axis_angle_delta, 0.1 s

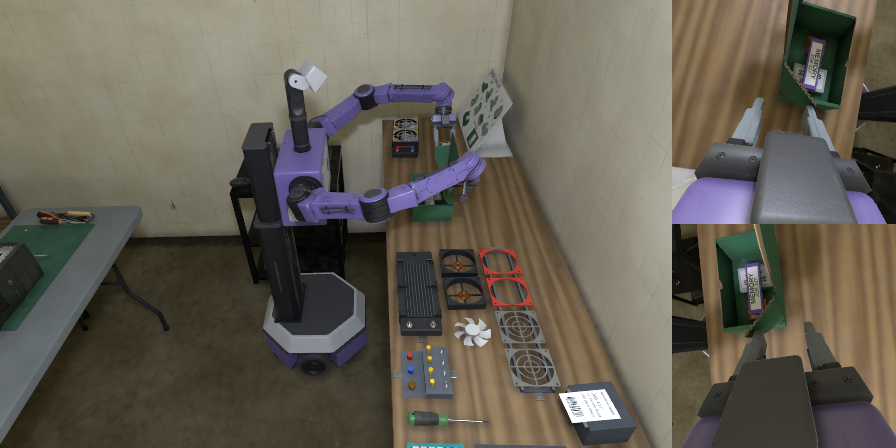R 619 -122 981, -2 58 -81, 100 2 -1, 56. L 612 190 981, 1 -58 -81, -100 -2 0, 56. Base. Camera 312 -1547 1964, -8 78 -62, 100 4 -8

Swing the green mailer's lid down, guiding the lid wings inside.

right position: -1.6 2.9 0.1; rotation: 0.34 -0.94 0.10 0.1
left position: -1.3 -2.9 0.1; rotation: -0.35 -0.54 0.76 0.1; gripper: 5.6
base: 0.0 0.0 0.0
